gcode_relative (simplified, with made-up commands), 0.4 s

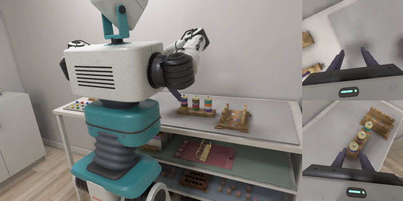R 473 -44 101, 30 -51 -81, -86 -51 0, 51. L 539 244 97, 26 -5 -97, -18 -98 0, 68. Base. Camera -515 -503 476, 79 52 -33, 52 -85 -9

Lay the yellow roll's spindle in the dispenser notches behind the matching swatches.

T1 G91 G1 X10.9 Y-23.6 Z-36.6
